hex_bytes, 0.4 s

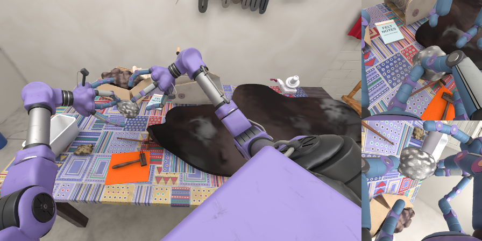R -183 461 622, -81 57 -12, -57 -72 41, 109, tips 0 -65 179, 64 0 179, 0 64 179, -64 0 179. L -296 484 608, 67 51 54, 67 -73 -15, 1, tips 0 13 175, 116 0 177, 0 -8 173, -116 0 177. Camera 1532, 0 71 71, 100 0 0

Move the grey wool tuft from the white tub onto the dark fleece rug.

7D2781ACD8248028607B88008377FA7C68007FC8007C67FD8408007FD800800800800800800FFF800800800800800800800800800800800800
